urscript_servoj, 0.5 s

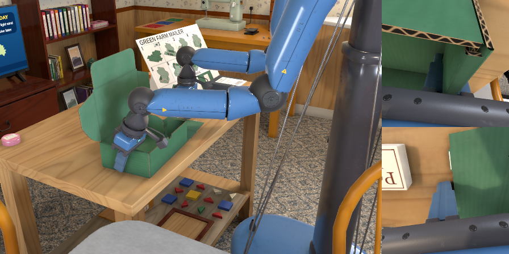R joints -5 -2 98 0 -96 22, 423 -187 775, 0 0 -100, 29 96 0, 0. L joints 2 11 81 9 -72 -23, 578 202 782, 35 -13 -93, 34 94 0, 13. Torso joints 700. Base. Camera 304 1138 1343, 7 -90 -42, -100 -8 -1
servoj([-0.0834, -0.0292, 1.7061, 0.0032, -1.6797, 0.3816]) # right
rq_move(255) # right
servoj([0.0373, 0.1876, 1.4153, 0.1487, -1.2523, -0.4062]) # left
rq_move(219) # left
set_torso([0.700])
set_base([0.000, 0.000, 0.0000])

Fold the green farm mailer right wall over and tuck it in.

servoj([-0.1240, -0.0292, 1.7030, -0.0120, -1.6515, 0.4217]) # right
servoj([0.0385, 0.1930, 1.3876, 0.1505, -1.2298, -0.4108]) # left
rq_move(231) # left
set_base([0.000, 0.000, -0.0004])
